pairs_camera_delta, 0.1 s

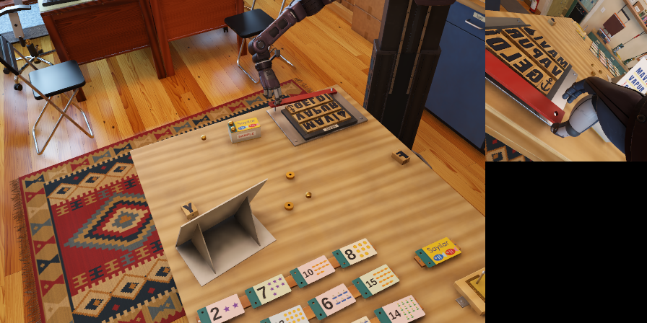R 120 -243 1591, 7 72 69, 40 62 -68, 48, tips 13 8 104, 19 69 105, 5 69 105, -8 34 55, -18 33 50. Base. Camera 1005, -7 -72 -70

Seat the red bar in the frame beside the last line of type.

position x=+0 y=+2 z=+2 rotation rx=+0.3 ry=+0.2 rz=+0.2 grip=-1 thumb thumb_x=+0 thumb_y=+3 thumb_z=+0 index index_x=+0 index_y=-2 index_z=+0 middle middle_x=+0 middle_y=-2 middle_z=+0 ring ring_x=+0 ring_y=+0 ring_z=-1 little little_x=+0 little_y=+0 little_z=+0 | base forward=+0 left=+0 turn_left=+0.0
